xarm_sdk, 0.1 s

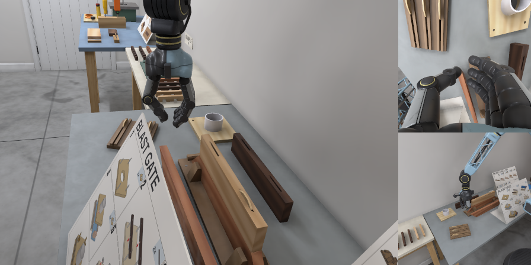R 478 507 940, 6 -1 -100, 100 -7 6, 13, tips 0 -19 176, 30 17 178, 0 17 178, -30 17 178. Camera 454 -214 1305, 12 86 -50, 99 -10 8
arm.set_servo_cartesian([477.7, 506.9, 939.5, 176.7, 0.2, 85.9])
arm.set_gripper_position(70)
arm.move_thumb(0.0, -19.1, 176.0)
arm.move_index(30.3, 16.8, 178.1)
arm.move_middle(0.0, 16.7, 177.9)
arm.move_ring(-30.3, 16.6, 178.1)

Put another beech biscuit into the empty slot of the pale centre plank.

arm.set_servo_cartesian([457.2, 557.5, 924.7, 176.5, -0.1, 83.9])
arm.set_gripper_position(71)
arm.move_thumb(0.0, -18.8, 176.1)
arm.move_index(30.3, 16.8, 178.4)
arm.move_middle(0.0, 16.9, 177.9)
arm.move_ring(-30.3, 17.2, 178.2)
